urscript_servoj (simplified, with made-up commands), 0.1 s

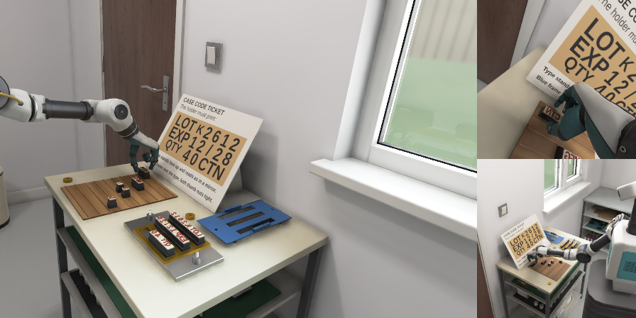R joints 28 11 53 -2 -46 19, 580 -369 41, 0 0 -100, 94 -34 0, 21, tips 15 22 124, 15 72 125, 6 43 74, -10 40 66, -21 39 60. Torso joints 461. Base. Camera -184 -1095 458, 85 42 -33, 48 -87 11
servoj([0.4871, 0.1922, 0.9264, -0.0273, -0.8031, 0.3269])
rq_move(199)
set_thumb([0.015, 0.022, 0.124])
set_index([0.015, 0.072, 0.125])
set_middle([0.006, 0.043, 0.074])
set_ring([-0.010, 0.040, 0.066])
set_little([-0.021, 0.039, 0.060])
set_torso([0.461])
set_base([0.000, 0.000, 0.0000])

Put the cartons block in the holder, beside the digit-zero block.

servoj([0.4935, 0.1900, 0.8986, -0.0311, -0.7809, 0.3291])
set_thumb([0.015, 0.021, 0.124])
set_base([0.000, 0.000, -0.0002])
